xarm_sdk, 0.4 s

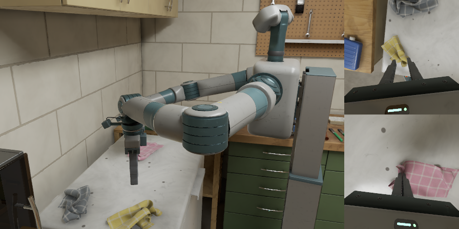R 678 89 13, 0 -2 -100, 0 -100 2, 3. L 432 502 161, 0 0 -100, 50 -87 0, 39. Base. Camera -35 1243 665, 38 -87 -30, -91 -40 1
right.set_servo_cartesian([677.6, 88.7, 13.5, 179.0, -0.1, 0.1])
right.set_gripper_position(19)
left.set_servo_cartesian([432.3, 501.5, 160.6, 180.0, 0.0, 29.7])
left.set_gripper_position(261)
base.move(0.0, 0.0, 0.0)

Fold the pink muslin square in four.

right.set_servo_cartesian([678.2, 85.5, 11.3, 179.4, 0.1, 0.1])
right.set_gripper_position(22)
left.set_servo_cartesian([432.6, 501.2, 160.7, 180.0, 0.0, 29.7])
base.move(0.0, -0.1, 0.0)
